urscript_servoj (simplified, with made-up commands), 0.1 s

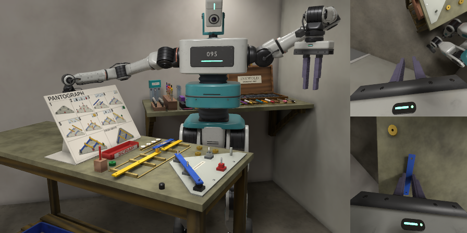R joints 123 119 -117 66 -105 86 -119, 121 -761 29, 0 0 -100, 94 -34 0, 20. L joints -12 121 20 108 -59 87 -13, 379 389 288, 0 0 -100, -63 -78 0, 27. Torso joints 320. Base. Camera 1607 102 435, -96 -19 -22, -19 98 -2
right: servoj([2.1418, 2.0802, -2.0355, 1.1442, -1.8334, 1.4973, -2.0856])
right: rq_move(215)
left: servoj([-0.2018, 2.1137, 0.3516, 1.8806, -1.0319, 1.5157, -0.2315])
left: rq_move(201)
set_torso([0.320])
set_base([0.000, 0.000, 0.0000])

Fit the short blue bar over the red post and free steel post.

right: servoj([2.1112, 2.0411, -1.9186, 1.1714, -1.8460, 1.6152, -2.0464])
right: rq_move(255)
left: servoj([-0.2030, 2.1135, 0.3513, 1.8804, -1.0323, 1.5148, -0.2318])
set_base([0.000, 0.000, -0.0002])
